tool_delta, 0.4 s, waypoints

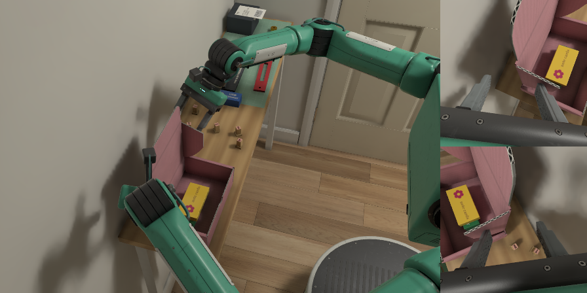R -89 788 808, -51 77 -38, -80 -26 55, 68. L -167 781 557, -21 77 60, 96 27 -1, 68. Base. Camera 975, 0 74 68, 100 0 0

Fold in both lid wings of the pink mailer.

R513499505510503472497 L514501505490503528497
